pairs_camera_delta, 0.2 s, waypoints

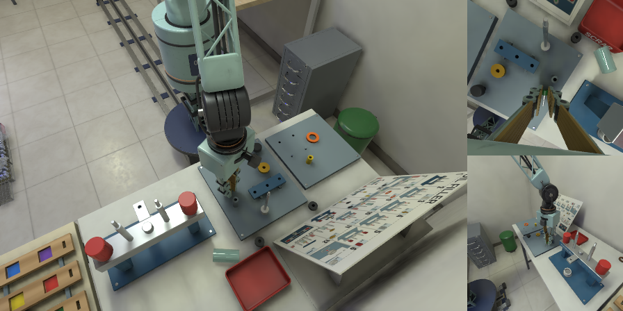R -14 96 808, 1 56 83, -60 66 -44, 14. Base. Camera 764, 0 -56 -83

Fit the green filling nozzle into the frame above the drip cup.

position x=-13 y=-17 z=-15 rotation rx=-2.0 ry=+2.5 rz=-2.3 grip=-6
